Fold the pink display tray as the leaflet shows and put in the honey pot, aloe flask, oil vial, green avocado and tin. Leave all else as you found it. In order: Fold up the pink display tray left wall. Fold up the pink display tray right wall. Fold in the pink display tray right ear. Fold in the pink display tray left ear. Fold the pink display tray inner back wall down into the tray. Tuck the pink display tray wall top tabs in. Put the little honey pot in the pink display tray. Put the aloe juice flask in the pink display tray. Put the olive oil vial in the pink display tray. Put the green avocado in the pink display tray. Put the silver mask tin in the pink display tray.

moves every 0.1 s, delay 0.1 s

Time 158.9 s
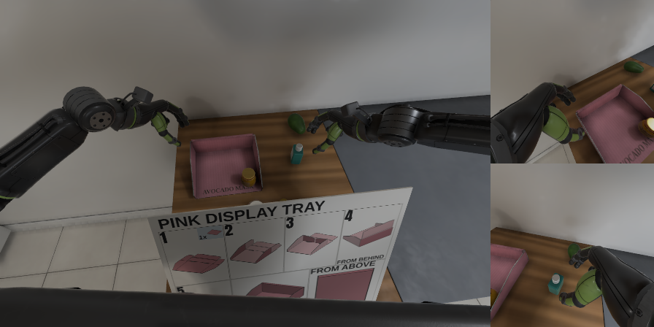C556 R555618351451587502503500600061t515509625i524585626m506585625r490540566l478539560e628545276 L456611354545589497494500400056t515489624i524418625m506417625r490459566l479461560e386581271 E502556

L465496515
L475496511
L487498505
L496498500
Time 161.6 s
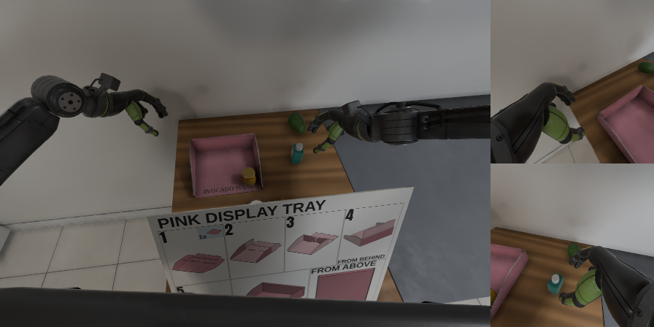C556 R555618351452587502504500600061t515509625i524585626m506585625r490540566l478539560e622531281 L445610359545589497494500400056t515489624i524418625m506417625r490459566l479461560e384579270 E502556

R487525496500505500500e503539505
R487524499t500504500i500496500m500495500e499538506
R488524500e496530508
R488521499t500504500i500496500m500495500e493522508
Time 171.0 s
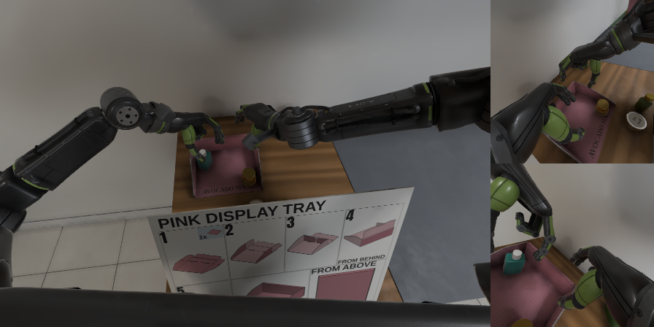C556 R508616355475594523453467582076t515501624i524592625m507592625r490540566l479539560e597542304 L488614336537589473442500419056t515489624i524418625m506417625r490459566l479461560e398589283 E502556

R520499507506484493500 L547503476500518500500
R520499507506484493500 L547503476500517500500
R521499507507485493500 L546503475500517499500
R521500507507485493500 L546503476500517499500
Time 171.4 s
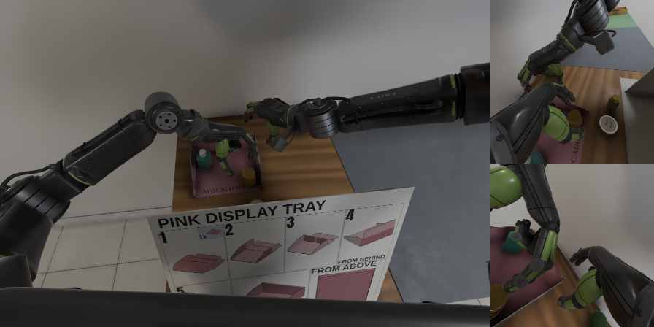C556 R517616359479594527431466564076t515501624i524592625m507592625r490540566l479539560e602539301 L508616325529589464422500437056t515489624i524418625m506417625r490459566l479461560e412594291 E502556

R520500507507485493500 L543502477500516500500
R519499506507485493500 L535502481500512500500
R520499506506484493500 L525501486500509499500
R519500506506484493500 L513500492500505499500
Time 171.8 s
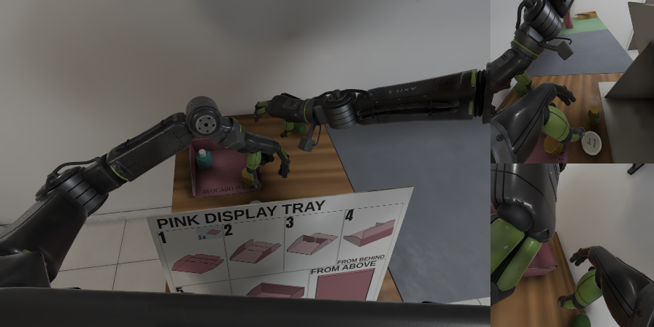C556 R526616362482593532415469542076t515501624i524592625m507592625r490540566l479539560e605537298 L523617317521589459411500454056t515489624i524418625m506417625r490459566l479461560e425596297 E502556

R519500507507485492500
R519500507507485492500
R518499507507485493500
R519500506506485493500
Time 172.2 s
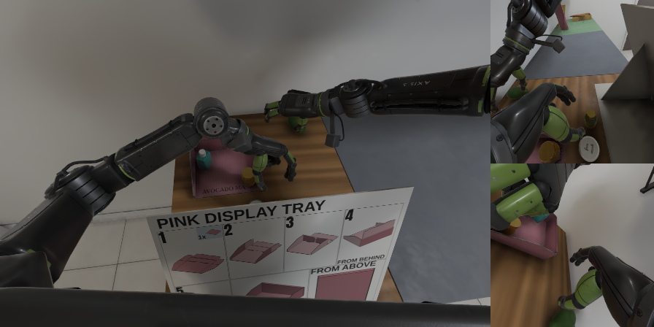C556 R535616366484591539405476518076t515501624i524592625m507592625r490540566l479539560e608538297 L525617316521588458411500455056t515489624i524418625m506417625r490459566l479461560e426596297 E502556

R520500506506485493500
R519500507507484493500
R519500507507484492500
R519500507507485492500
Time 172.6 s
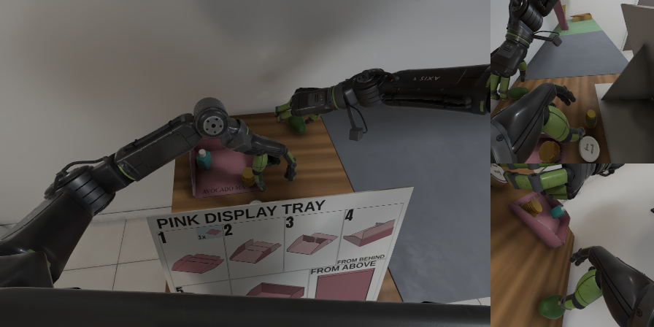C556 R544617370484588544401486492076t515501624i524592625m507592625r490540566l479539560e609540296 L524617316521588458411500455056t515489624i524418625m506417625r490459566l479461560e426596297 E502556

R519499507507485493500
R519499506506485493500
R517499505505487493500
R509499503504492496500
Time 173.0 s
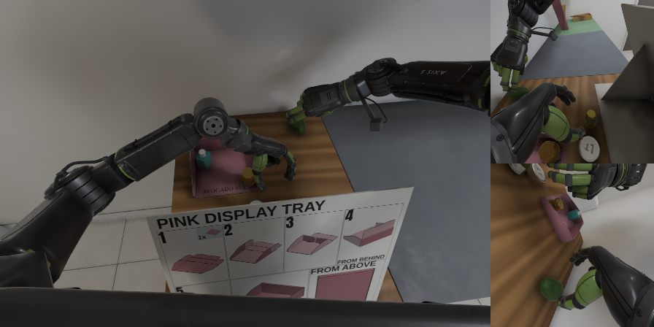C556 R551617373483586549404497472076t515501624i524592625m507592625r490540566l479539560e608542297 L524617316521588458411500455056t515489624i524418625m506417625r490459566l479461560e426596297 E502556

hold
R500499499500500499500
hold
hold
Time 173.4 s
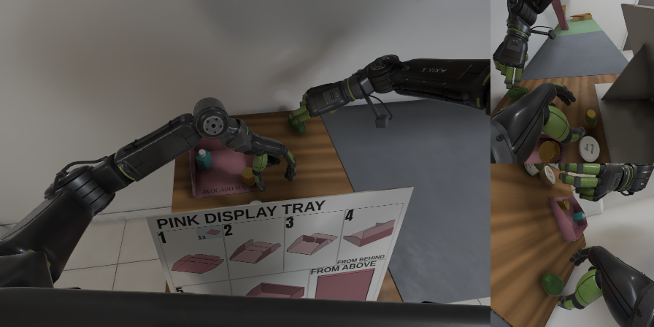C556 R553617373483585550405500467076t515501624i524592625m507592625r490540566l479539560e608542297 L524617316521588458411500455056t515489624i524418625m506417625r490459566l479461560e426596297 E502556

hold
R498499499 L499499499
R497498499 L498499499
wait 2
R499499499
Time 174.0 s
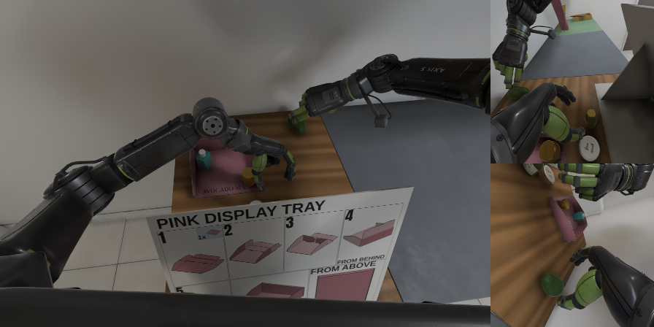C556 R552617373483585550405500468076t515501624i524592625m507592625r490540566l479539560e608542297 L524617316521588458411500455056t515489624i524418625m506417625r490459566l479461560e426596297 E502556

hold
L501503496
L504512491
L506519487
L506521486
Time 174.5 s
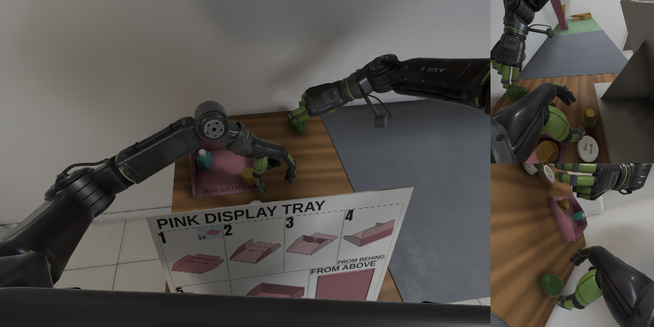C556 R552617374483585550405500468076t515501624i524592625m507592625r490540566l479539560e607542297 L525620315521588458411500455056t515489624i524418625m506417625r490459566l479461560e426598296 E502556

L506521487
L505522488
L505522489t500495500i500505500m500505500
L504521490
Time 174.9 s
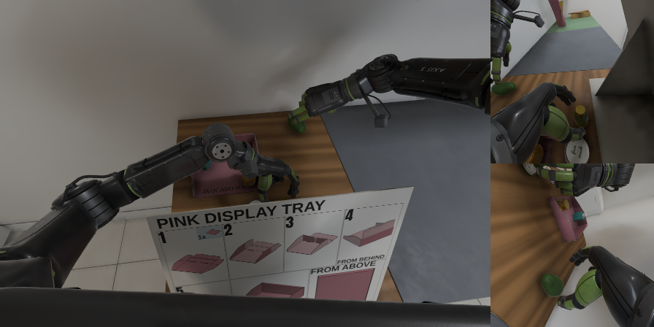C556 R552617374483585550405500468076t515501624i524592625m507592625r490540566l479539560e607542297 L528631309521588458411500455056t515488624i524418625m506418625r490459566l479461560e427604291 E502556

L503515492t500495500i500505500m500505500
L501506496t500499500i499500500m500501500
Lt500494499i499503500m500503499r500500499l500500499
Lt500498500i500502500m500502500r500501500l500501500
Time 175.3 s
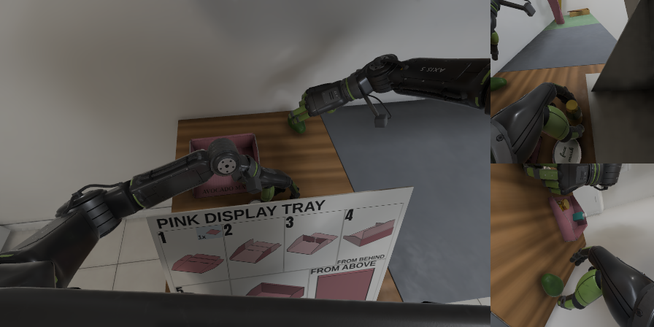C556 R552617374483585550405500468076t515501624i524592625m507592625r490540566l479539560e607542297 L529637306521589458411500455046t515483624i524423625m506423625r490459566l479461560e428606289 E502556

Lt500496500i500503500m500503500r500500499l500500499
Lt500497500i500504500m500504500r500500501l501500500
Lt500496500i500504500m500505500
Lt500496500i500504500m500505500
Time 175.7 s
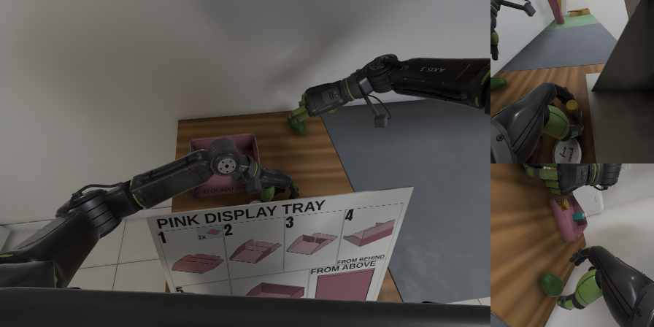C556 R552617374483585550405500468076t515501624i524592625m507592625r490540566l479539560e607542297 L529636306521589458411500455036t515479624i523427625m506427625r490460566l479461559e428606289 E502556

Li500504500m500505500
Lt499497500i500504500m500505500
Lt499501500i500504500m500499500
Li500504500m500499500
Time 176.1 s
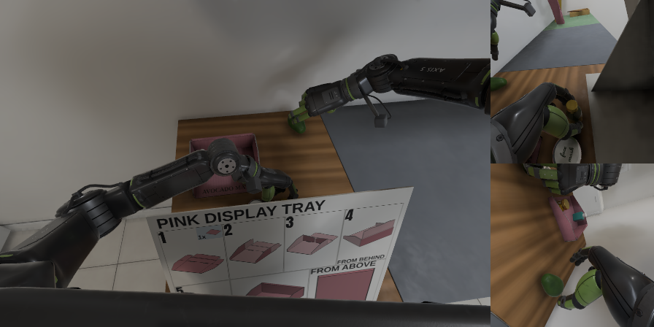C556 R552617374483585550405500468076t515501624i524592625m507592625r490540566l479539560e607542297 L529636306521589458411500455030t515477624i523432625m506431626r490460566l479461559e428606289 E502556

Lt500496499i500501500m500503499r500500499
Lt501487497i500503499m500507498r500500497l500500498
Lt501486497i499504499m500507498
Lt501486497i499506498m500507498r500500497l500500497
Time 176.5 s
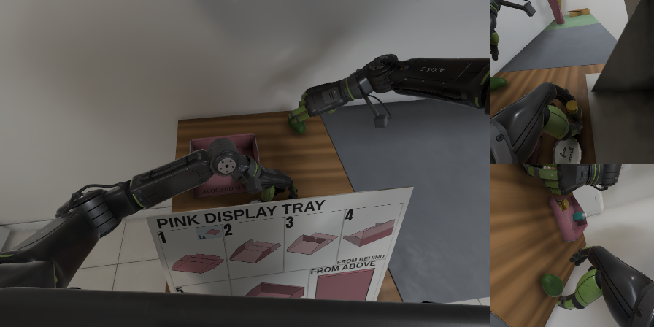C556 R552617374483585550405500468076t515501624i524592625m507592625r490540566l479539560e607542297 L529636306521589458411500455028t515475624i524433625m506432625r490460565l479461558e428606289 E502556

Lt501485497m500508497r500500497
Li499507498r500500497l501499498
Lt501485496r500500497l501499498
Lt501484496m499508497r500500497l500499498
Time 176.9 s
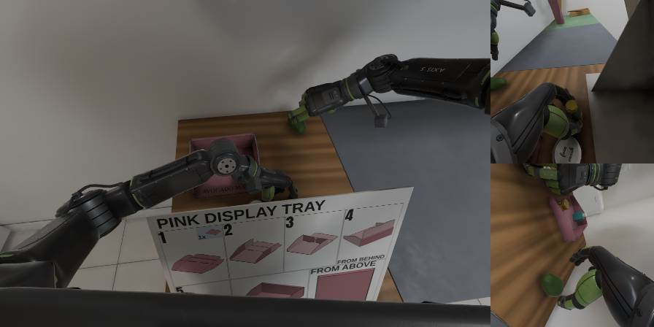C556 R552617374483585550405500468076t515501624i524592625m507592625r490540566l479539560e607542297 L529636306521589458411500455027t515475624i523433625m507432625r490460562l479460556e428606289 E502556

Lm499509497l500500498
L499492499t501483495i499507498r500499497l500500498
L499480499i499508498l500500498
L499466499t501482495l500499498
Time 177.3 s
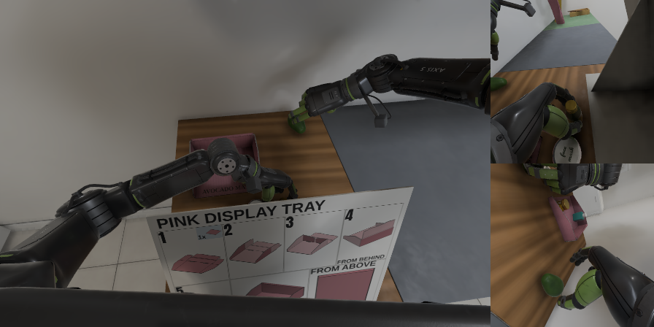C556 R552617374483585550405500468076t515501624i524592625m507592625r490540566l479539560e607542297 L529635306521588458411500455027t515475624i523433625m506432625r491460558l479460553e428605290 E502556

L498454500m500510497r499499499
L493454504500498501500t501480495i499509498l500499499
L486463510500493501500t501480494m500511496r499499499
L478475516500489500500r500498499
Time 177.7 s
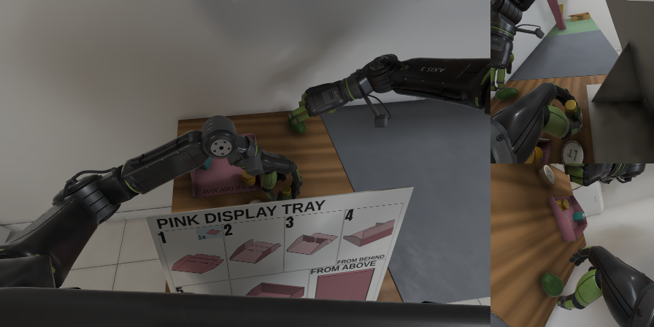C556 R552617374483585550405500468076t515501624i524592625m507592625r490540566l479539560e607542297 L528616308522589459412500452027t515474624i524433625m506432625r490458556l478459551e426598296 E502556

L472486520500485500500i499510497
L470494523500483500500
L469498524500482500500
L468499525500482500500
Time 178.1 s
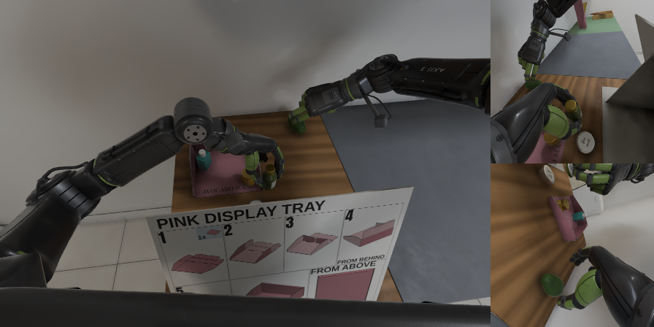C556 R552617374483585550405500468076t515501624i524592625m507592625r490540566l479539560e608542297 L516611318531589466426500433026t515474624i524434625m506432625r490457556l478458551e415595292 E502556

L468499525500482500500
L468499525500482500500
L469500524500482500500
L475506519500483500500
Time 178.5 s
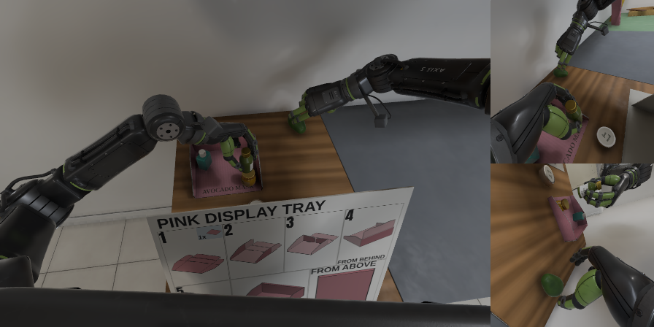C556 R552617374483585550405500468076t515501624i524592625m507592625r490540566l479539560e608542297 L503611330539589475447500415026t515474624i524434625m506432625r490457556l478458551e406594286 E502556

L486516510500485500500e493504489
L495516503500489501500
L499508500
L500501499500499500500
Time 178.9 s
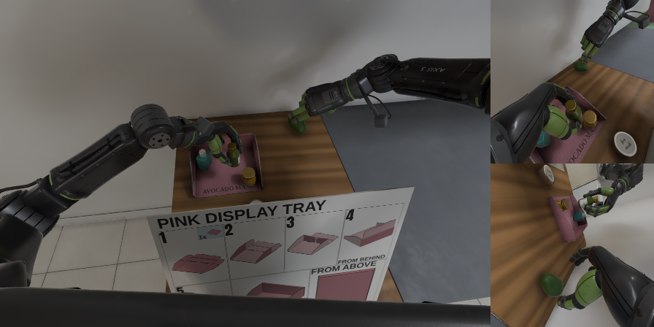C556 R552617374483585550405500468076t515501624i524592625m507592625r490540566l479539560e608542297 L498616335543589483464500407026t515474624i524434625m506432625r490457556l478458551e404596283 E502556

hold
hold
L499509499
L499519499
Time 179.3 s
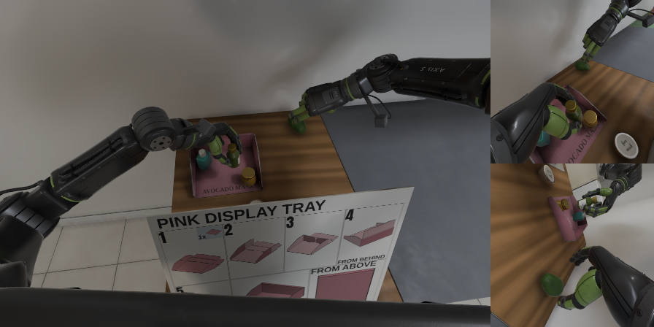C556 R552617374483585550405500468076t515501624i524592625m507592625r490540566l479539560e608542297 L498617335543588483464500407026t515474624i524434625m506432625r490457556l478458551e404596283 E502556

L499526498
L500529498500499500500
L500526499
L500519499
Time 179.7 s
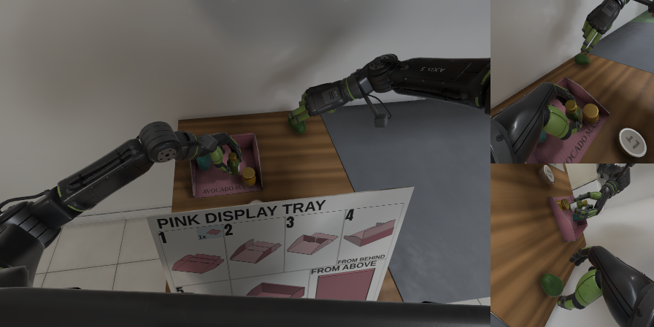C556 R552617374483585550405500468076t515501624i524592625m507592625r490540566l479539560e608542297 L497629334543589483464499407026t515474624i524434625m506432625r490457556l478458551e405600278 E502556

L500514499
L500512499t501485496i499507498m500508497
L500506499t500495499i499502499m500503499
Lt500501500i500499500m500499500
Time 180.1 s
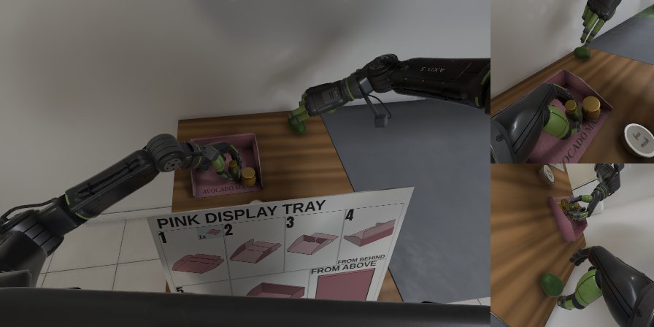C556 R552617374483585550405500468076t515501624i524592625m507592625r490540566l479539560e608542297 L498635334543588483464500407027t515475624i524434625m506432625r490457556l478458551e405602276 E502556

Lt500503500i500497500m500496500
Lt500504500i500495500m500495500
Lt500508500i500490500m500491500r500502504l500501504
Lt500506500i500492500m500494500r500501503l500501503
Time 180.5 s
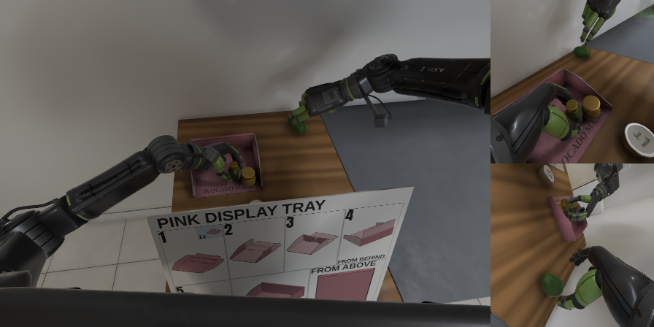C556 R552617374483585550405500468076t515501624i524592625m507592625r490540566l479539560e608542298 L497636334543589483464500407033t515478624i524430625m506429625r490457556l478458551e405602276 E502556

Lr500502506l501502505
Lr500501504l500500503
Lr500500504l500500503
Lr500500502l500500502
